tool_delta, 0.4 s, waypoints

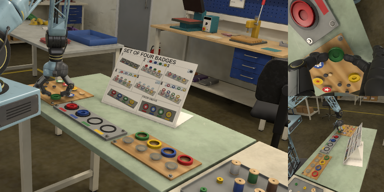R -376 593 1531, 0 100 0, -99 0 -14, 41, tips 0 -33 158, 30 114 166, 0 32 160, -30 114 165. Camera 615, 3 34 94, 100 -9 0

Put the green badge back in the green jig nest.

R500500492500500500485t500502499i500499501m500497499r500500500
